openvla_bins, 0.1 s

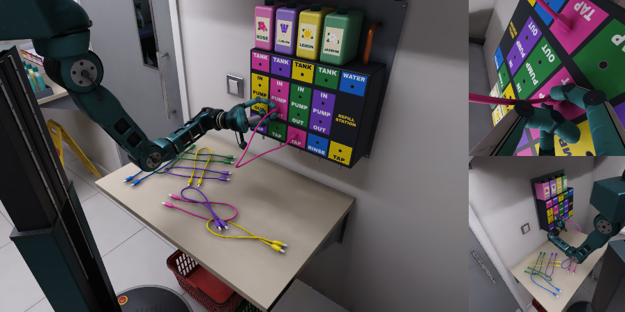R 129 -147 1083, 97 -20 -12, 2 -43 90, 23, tips 0 30 106, 12 7 149, -14 8 149. Base. Camera 1713, -2 -83 -56

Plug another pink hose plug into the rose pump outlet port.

128 128 128 128 128 128 54 128 128 128 141 135 130 115 135 130 128 128 128
